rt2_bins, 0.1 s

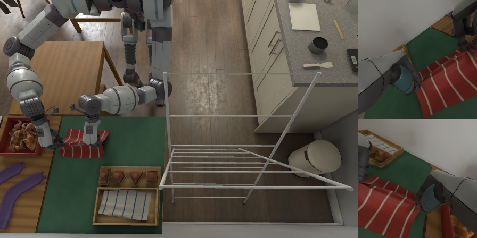R 797 -281 66, 0 15 -99, 100 5 0, 0, tips 14 49 151, 25 63 155, 9 56 78. L 768 -89 68, 1 -1 -100, -100 -5 -1, 0, tips 18 -44 152, 25 -62 154, 9 -56 78. Base. Camera 1060 394 1210, -37 -4 -93, -9 100 -1

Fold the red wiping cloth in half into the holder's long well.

0 128 128 128 128 128 128 254 128 128 128 128 128 128 128 128 128 128 129 128 128 128 128 255 128 128 128 128 128 128 128 128 128 128 128 128
